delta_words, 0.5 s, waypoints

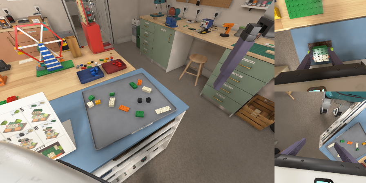R 268 181 184, 0 100 0, -94 0 34, 128. L -719 504 260, 0 100 1, 84 0 54, 62. Base. Head 20 45. Camera 1367, 0 71 71, 100 0 0

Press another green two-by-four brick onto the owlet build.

R left 3 up 1 away 2 tipaway 0 L right 0 open 12 B500500500 E499500
